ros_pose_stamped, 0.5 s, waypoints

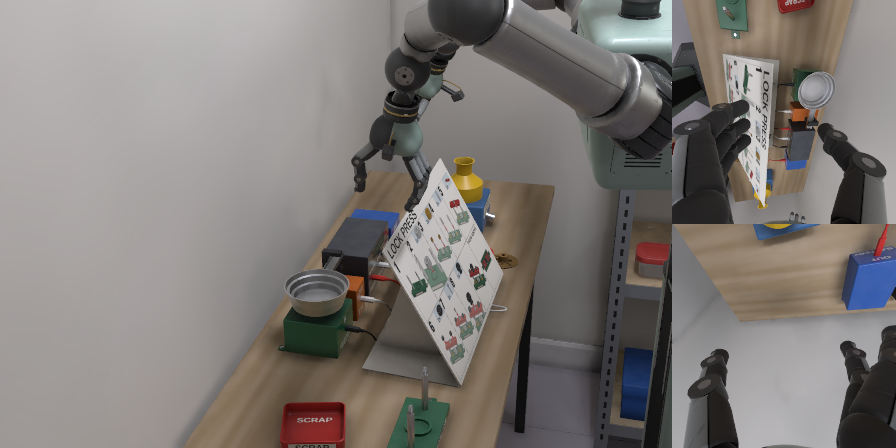R 466 -544 275, 36 -27 -89, 30 94 -16, 126, tips 0 -76 145, 23 102 129, 0 74 147, -23 102 129. L 470 77 358, 17 -7 -98, 97 -17 18, 79, tips 0 49 145, 23 -47 147, 0 -47 147, -23 -48 147. Base. Camera 335 1607 1056, 13 -89 -44, -99 -13 -4
right_pose: {position: {x: 0.4658, y: -0.5438, z: 0.2748}, orientation: {x: 0.131, y: 0.964, z: -0.111, w: 0.201}}
right_gripper: {position: 0.1261}
right_thumb: {thumb_x: 0.0000, thumb_y: -0.0760, thumb_z: 0.1447}
right_index: {index_x: 0.0230, index_y: 0.1021, index_z: 0.1292}
right_middle: {middle_x: 0.0000, middle_y: 0.0737, middle_z: 0.1468}
right_ring: {ring_x: -0.0230, ring_y: 0.1022, ring_z: 0.1293}
left_pose: {position: {x: 0.4699, y: 0.0768, z: 0.3583}, orientation: {x: 0.764, y: 0.639, z: 0.042, w: 0.079}}
left_gripper: {position: 0.0790}
left_thumb: {thumb_x: 0.0000, thumb_y: 0.0495, thumb_z: 0.1454}
left_index: {index_x: 0.0230, index_y: -0.0471, index_z: 0.1466}
left_middle: {middle_x: 0.0000, middle_y: -0.0472, middle_z: 0.1469}
left_ring: {ring_x: -0.0230, ring_y: -0.0475, ring_z: 0.1466}
base: {forward: 0.0000, left: 0.0000, turn_left: 0.000}

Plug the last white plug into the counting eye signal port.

right_pose: {position: {x: 0.4662, y: -0.5443, z: 0.2743}, orientation: {x: 0.131, y: 0.964, z: -0.111, w: 0.201}}
right_thumb: {thumb_x: 0.0000, thumb_y: -0.0760, thumb_z: 0.1448}
right_index: {index_x: 0.0230, index_y: 0.1013, index_z: 0.1300}
right_middle: {middle_x: 0.0000, middle_y: 0.0737, middle_z: 0.1469}
right_ring: {ring_x: -0.0230, ring_y: 0.1023, ring_z: 0.1292}
left_pose: {position: {x: 0.4702, y: 0.0857, z: 0.3614}, orientation: {x: 0.764, y: 0.637, z: 0.048, w: 0.086}}
left_gripper: {position: 0.0796}
left_thumb: {thumb_x: 0.0000, thumb_y: 0.0498, thumb_z: 0.1453}
left_index: {index_x: 0.0230, index_y: -0.0481, index_z: 0.1465}
left_middle: {middle_x: 0.0000, middle_y: -0.0476, middle_z: 0.1469}
left_ring: {ring_x: -0.0230, ring_y: -0.0480, ring_z: 0.1465}
base: {forward: -0.0001, left: 0.0000, turn_left: 0.000}
